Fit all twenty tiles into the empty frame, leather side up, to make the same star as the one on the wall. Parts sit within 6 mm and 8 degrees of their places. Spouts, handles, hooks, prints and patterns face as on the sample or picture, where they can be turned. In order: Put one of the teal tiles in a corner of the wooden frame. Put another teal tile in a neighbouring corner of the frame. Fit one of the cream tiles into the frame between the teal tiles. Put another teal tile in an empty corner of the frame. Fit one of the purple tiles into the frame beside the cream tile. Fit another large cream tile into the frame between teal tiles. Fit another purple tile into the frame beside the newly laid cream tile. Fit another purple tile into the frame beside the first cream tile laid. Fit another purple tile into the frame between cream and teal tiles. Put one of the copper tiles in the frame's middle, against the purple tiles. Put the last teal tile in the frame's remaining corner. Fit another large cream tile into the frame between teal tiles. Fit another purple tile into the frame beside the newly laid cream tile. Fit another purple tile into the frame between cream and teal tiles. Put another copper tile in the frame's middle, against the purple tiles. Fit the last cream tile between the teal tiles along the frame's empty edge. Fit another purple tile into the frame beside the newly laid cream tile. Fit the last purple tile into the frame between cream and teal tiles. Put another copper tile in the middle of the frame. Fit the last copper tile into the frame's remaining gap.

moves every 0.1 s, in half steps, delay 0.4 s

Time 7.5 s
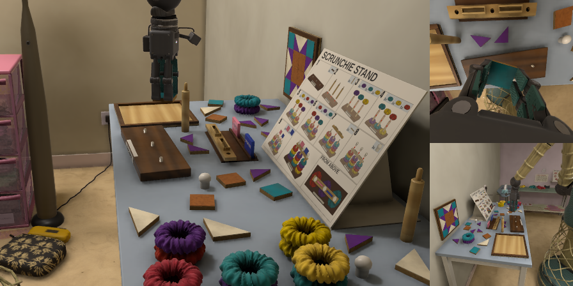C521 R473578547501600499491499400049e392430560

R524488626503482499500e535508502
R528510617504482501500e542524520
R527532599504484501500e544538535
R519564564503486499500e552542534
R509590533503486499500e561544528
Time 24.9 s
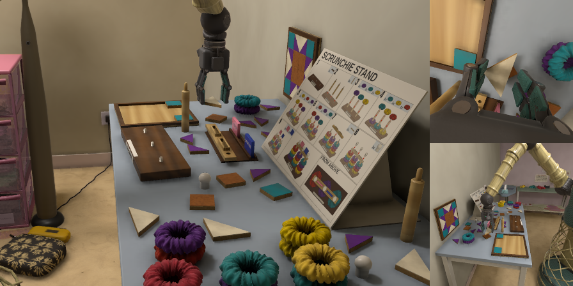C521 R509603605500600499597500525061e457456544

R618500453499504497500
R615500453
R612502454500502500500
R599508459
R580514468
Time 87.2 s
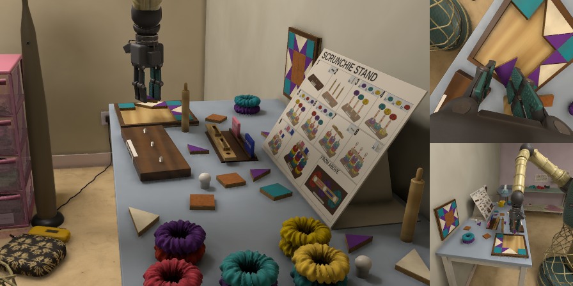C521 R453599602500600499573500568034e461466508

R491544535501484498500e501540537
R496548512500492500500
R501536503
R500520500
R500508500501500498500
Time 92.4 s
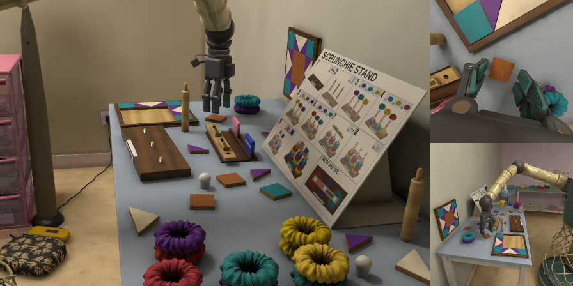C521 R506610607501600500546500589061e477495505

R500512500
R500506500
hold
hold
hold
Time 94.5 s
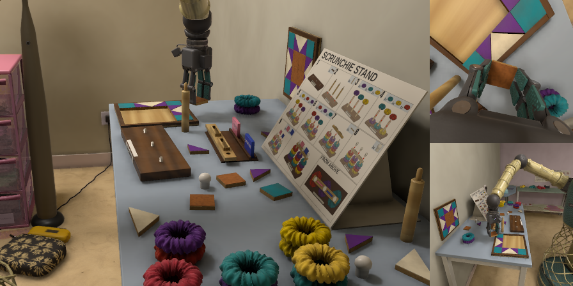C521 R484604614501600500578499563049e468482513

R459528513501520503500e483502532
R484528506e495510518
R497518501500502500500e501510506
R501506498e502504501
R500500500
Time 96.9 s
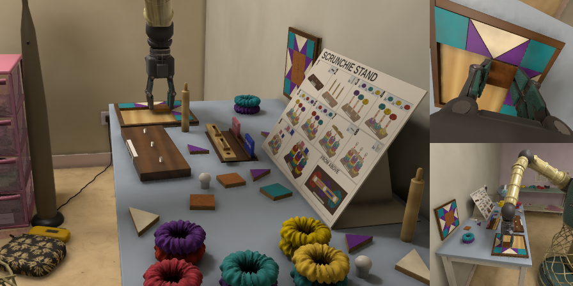C521 R462613621501600500596499527049e458479528

hold
hold
R500500500500500500512
hold
hold
hold
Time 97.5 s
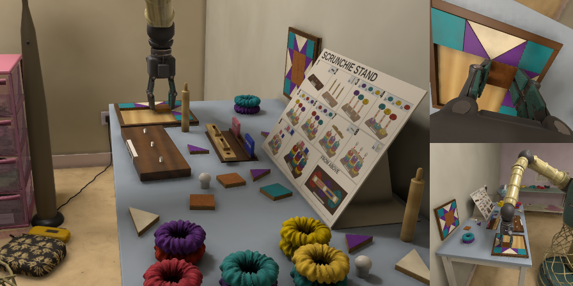C521 R462613622501600500596499527049e458479529

R500498500
R500484500
R501470498500502500500
R517462483500506500500
R538460463500514500500
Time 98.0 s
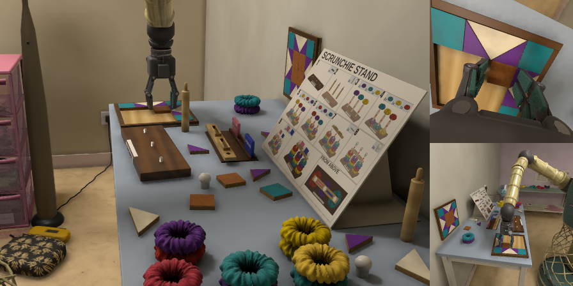C521 R462613622501600500596499527061e458479529

R564466440500534500500e518470439
R582474423500552500500
R591480414500562500500
R592484413500568500500e513472439
R590486412500568500500
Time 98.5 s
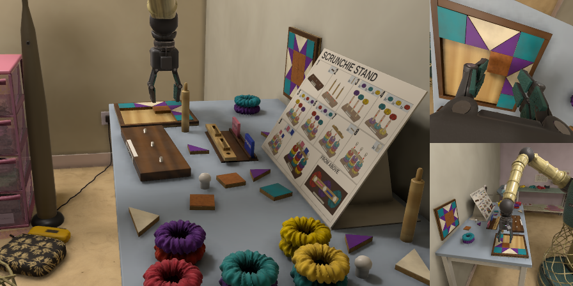C521 R468605616501600500598499518062e459472520

R591488410500568500500
R588490408500568500500
R584490403498566499500e506482446
R578490398497562501500e508484442
R573492395500552500500e507484441
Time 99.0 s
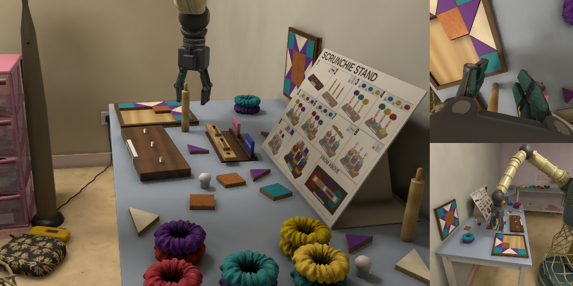C521 R491600594501600500593499464062e462466506

R564492393498530499500e508488432
R557494389498512499500
R552494386
R546498381
R538498378e506498407
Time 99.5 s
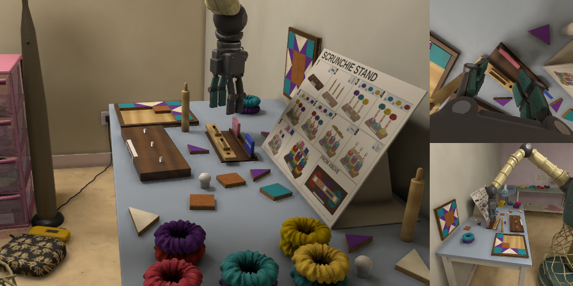C521 R515598563501600500554500416062e465461485

R534498377e504500403
R528498376e498500408
R525500376e494500411
R523504375e493504412
R524508378e492510414
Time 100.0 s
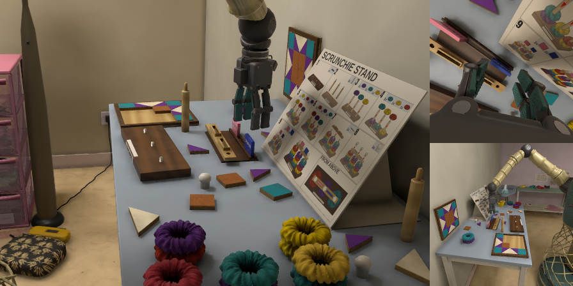C521 R528597530501600500552500415061e467460460

R521514388
R518522408
R512534440
R506546467
R501542488
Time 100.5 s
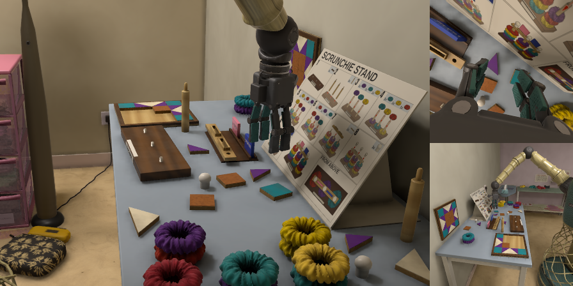C521 R535598496501600500552500415062e465462435

R499528497e510516502
R499512502
hold
R499498504
hold
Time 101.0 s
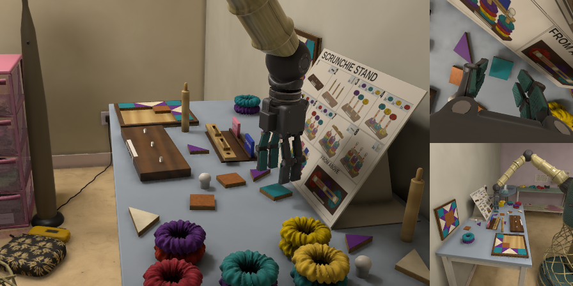C521 R537608483500600499552499415062e467467431

R499498502
hold
R497498501
R496498502
hold
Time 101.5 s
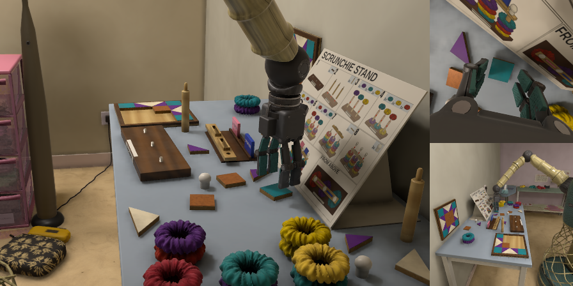C521 R537609483501600499552499415062e468468431

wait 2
R500506500
R500516500
R499524502
R499528502
R499522502
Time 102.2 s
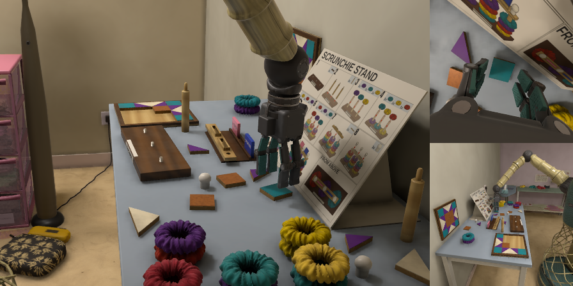C521 R537609484501600499552499415061e468468432

R499514502
hold
hold
R500498500
hold
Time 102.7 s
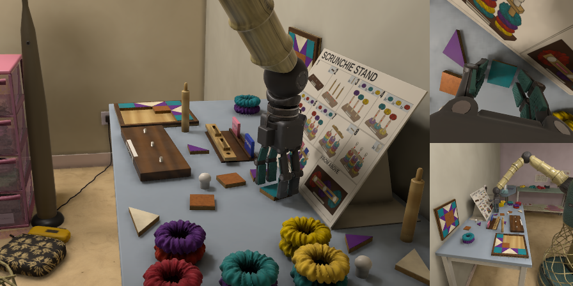C521 R537616484501600499552499415062e470471434

hold
hold
R497498501500500500485
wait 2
R500500500
R500492500
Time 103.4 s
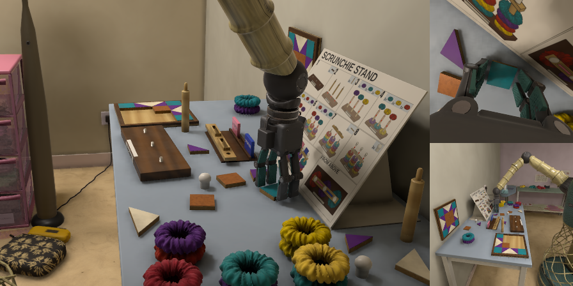C521 R537616484501600499552499415060e470471434

R500476500500500500496
R493460510
R481450524e483470500
R466454549500502500500e482462519
R445468579500504500500e486460549
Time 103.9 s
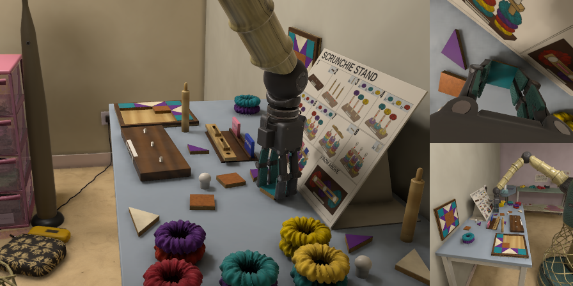C521 R537614484501600499552499415049e469470433

R429482599499506502500e489460572
R423490605499508502500e489462582
R423494605500508500500e488468587
R423498605502508501500
R422500606502508501500
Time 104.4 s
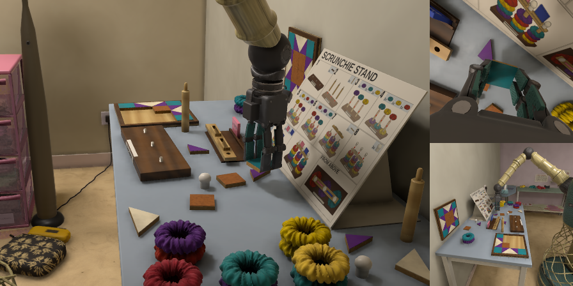C521 R526604500501600499550499413049e465459443

R419500607502508501500e479476597
R416498604500508500500e475480592
R415498602500508500500e471482592
R413498598502508501500
R411498597502508501500
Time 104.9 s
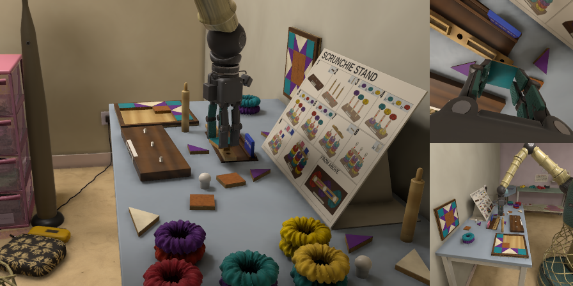C521 R504604530501600499543499410049e460451470

R408498594502508501500
R407498592502508501500e455488586
R404500589502508501500e454492585
R402502588502508501500e449494584
R405502588500508500500e446498582
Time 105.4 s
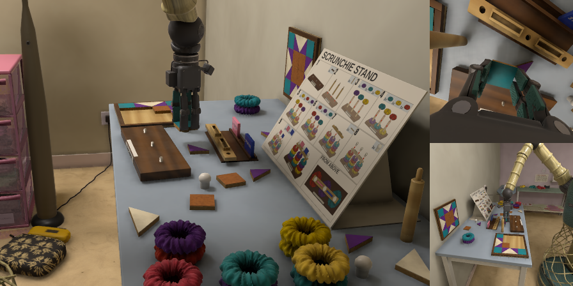C521 R480603557501600500535499407049e449445498

R408504584500506500500
R420510573502504501500
R439516557
R461522536502502501500
R485526514
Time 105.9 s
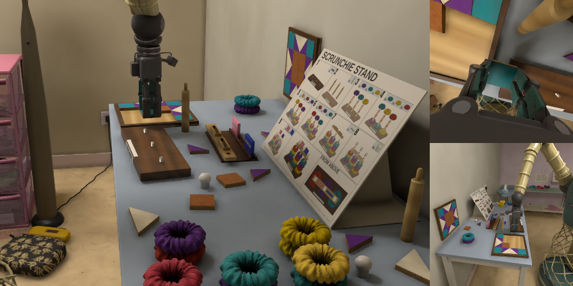C521 R456604580502600499529499404049e437444517

R498518503
R501508498
hold
hold
hold
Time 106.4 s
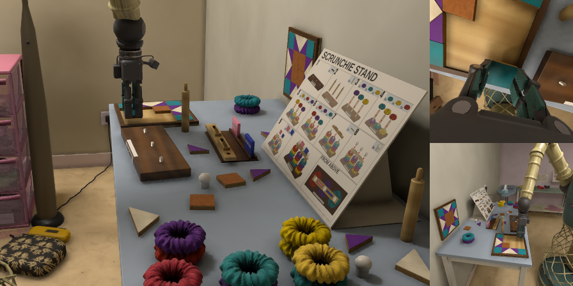C521 R444609591501600500527500404049e428447532

hold
hold
R503500499
hold
hold
hold
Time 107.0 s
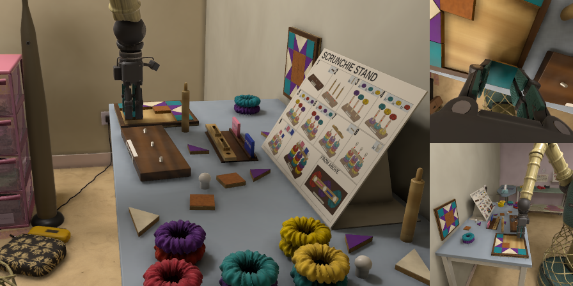C521 R444610591501600500527500404049e428448532

R500506500
R500512500
R500516500
R500516500
R498510499
R497502498
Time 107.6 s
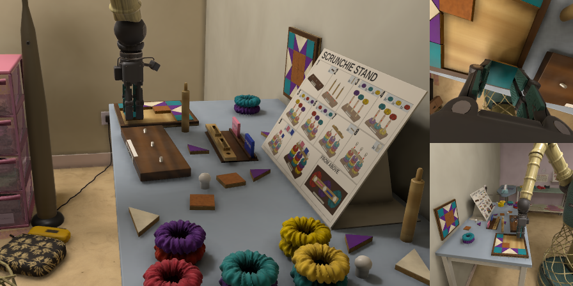C521 R445611590501600500527500404049e429448533

R498500496
R498500496
hold
hold
R498500499499500502511
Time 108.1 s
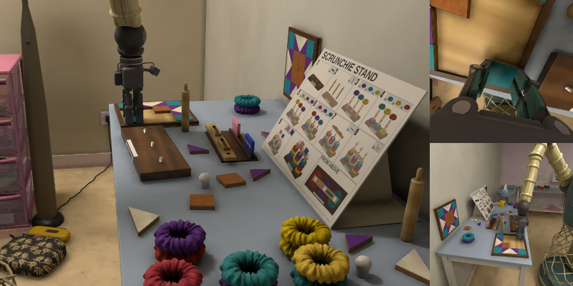C521 R444614590501600500527500404049e429450535

hold
hold
hold
R500490500
R500478500
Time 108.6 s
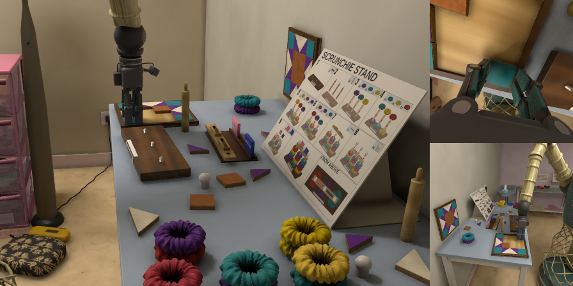C521 R444614590500600500527500404061e429450534

R500464490
R499456473e497464459
R499462441e499460446
R499476407e499460441
R502490385e503462439
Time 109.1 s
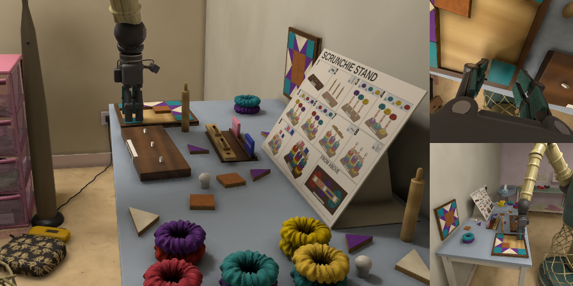C521 R444611589500600500527500404061e429448533

R507496378e506468439
R513500375e512474438
R519500374e514478434
R523500375e517482434
R527500377e517484429
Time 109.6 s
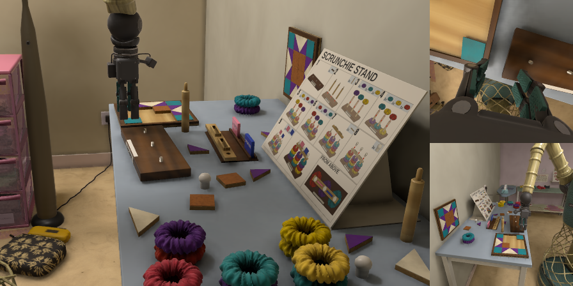C521 R445604563500600501527500404061e429436515

R528500378498502499500e517486429
R529500377498506499500
R531500381498522499500
R530500390498548499500
R530500397497566501500
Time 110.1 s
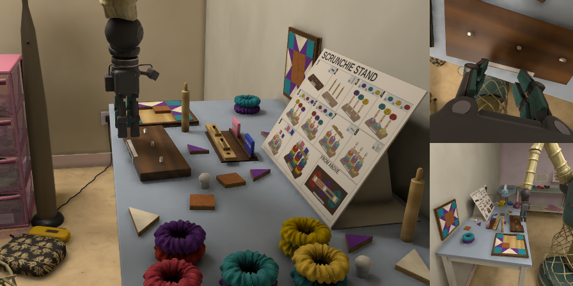C521 R450604532500600501527501404061e433432499

R529500401497574501500
R529500401497576501500
R529500401497576498500
R529500401497576498500
R529500401497576501500
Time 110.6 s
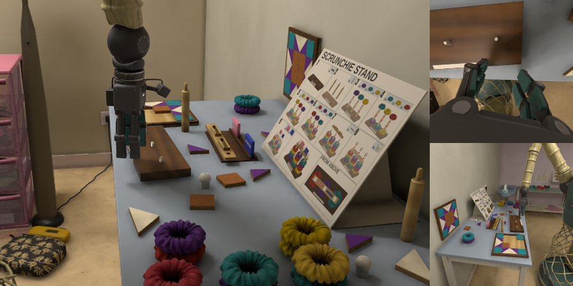C521 R458604501500600501488501401060e436429480

R529502401497574501500e508504442
R532506401498574499500e509508445
R528508410498560499500e510510454
R524512424497538501500e515514461
R516516448497520501500
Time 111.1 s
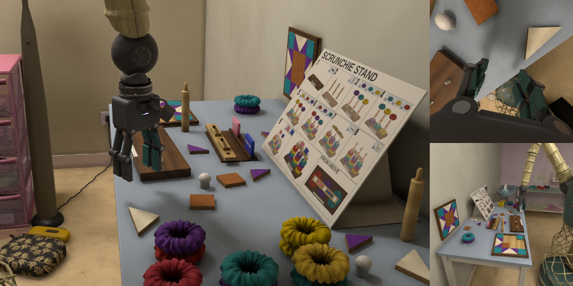C521 R465604473500600500426500433060e438429465

R509520477
R503516495
R499508502498500499500
R499500502
hold
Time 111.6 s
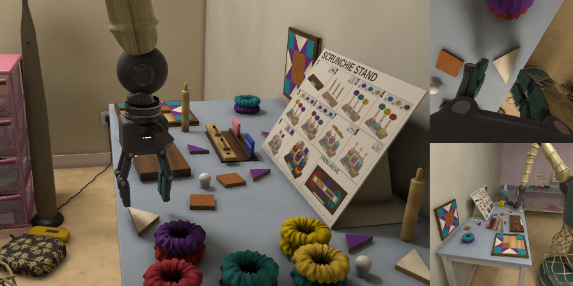C521 R471608453500600500406500467060e442433450

hold
hold
hold
R499500502
hold
R499498502
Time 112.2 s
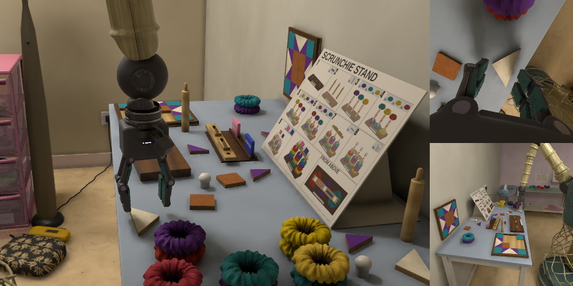C521 R471609453500600499406500467061e443434452

R499498502
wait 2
R500508500
R500516500
R499524502
R499528502
R500522500
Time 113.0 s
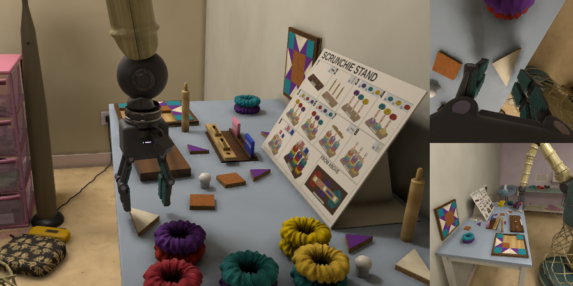C521 R471609453500600499406500467060e444435452

R500514500
hold
R499502502
hold
hold
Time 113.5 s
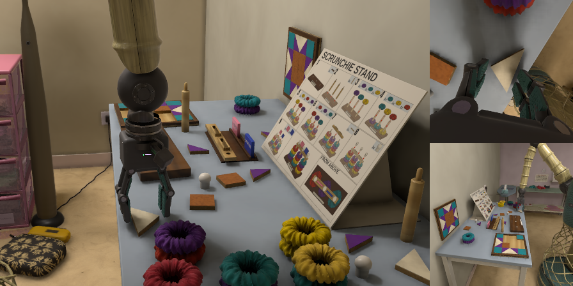C521 R471615453500600499406500467061e449439453

R500498500500500500486
hold
hold
hold
hold
